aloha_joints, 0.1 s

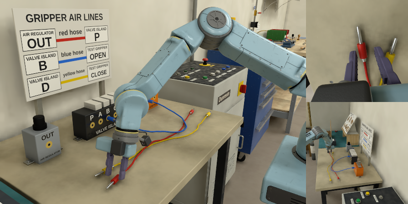R joints -14 58 43 89 -45 42 -46, 495 426 23, -5 31 -95, 99 17 1, 30. Torso joints 531. Base. Camera 83 876 436, 53 -78 -33, -82 -57 1
[-0.242, 1.014, 0.756, 1.561, -0.789, 0.729, -0.803, 0.42, 0.531, 0.000, 0.000, 0.000]

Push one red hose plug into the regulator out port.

[-0.246, 1.024, 0.747, 1.563, -0.791, 0.711, -0.794, 0.42, 0.531, 0.000, 0.000, 0.000]
